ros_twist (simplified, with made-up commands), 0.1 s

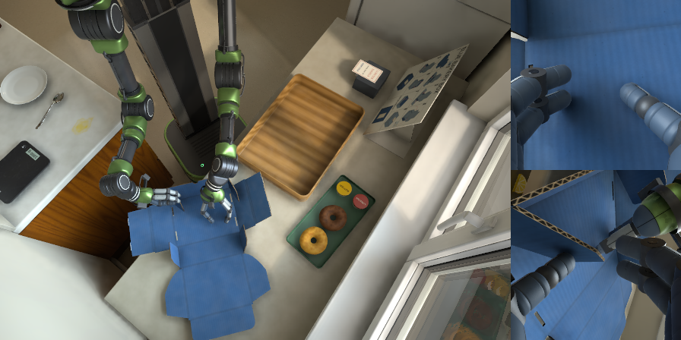R 502 -338 893, 46 71 -53, 22 49 84, 33, tips 0 -26 145, 12 24 147, -12 24 147. L 640 -235 823, 60 -24 -76, -50 -86 -12, 40, tips 0 29 145, 12 -28 146, -12 -28 146. Base. Camera 999 -258 2120, -32 18 -93, 56 83 -3

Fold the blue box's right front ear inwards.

right_twist: {linear: {x: -0.082, y: 0.117, z: -0.058}, angular: {x: -0.14, y: -0.05, z: 0.40}}
right_gripper: {position: 0.033}
right_thumb: {thumb_x: 0.000, thumb_y: 0.000, thumb_z: 0.000}
right_index: {index_x: 0.000, index_y: 0.000, index_z: 0.000}
right_middle: {middle_x: 0.000, middle_y: 0.000, middle_z: 0.000}
left_twist: {linear: {x: 0.000, y: 0.000, z: 0.000}, angular: {x: 0.00, y: 0.00, z: 0.00}}
left_gripper: {position: 0.049}
left_thumb: {thumb_x: 0.000, thumb_y: 0.000, thumb_z: 0.000}
left_index: {index_x: 0.000, index_y: 0.000, index_z: 0.000}
left_middle: {middle_x: 0.000, middle_y: 0.000, middle_z: 0.000}
cmd_vel: {linear: {x: 0.000, y: 0.000}, angular: {z: 0.00}}
